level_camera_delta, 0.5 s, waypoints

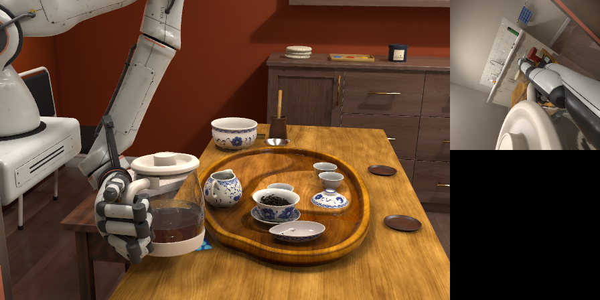R -83 359 795, 88 -4 -47, -45 22 -87, 0, tips 92 136 113, 31 62 85, 7 68 88, -18 76 100, -41 68 103. Camera 517, 0 30 95, 100 -1 0

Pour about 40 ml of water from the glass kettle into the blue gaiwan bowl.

R551483508503499506500t500500500i501502497m500500499r500500498l500500500
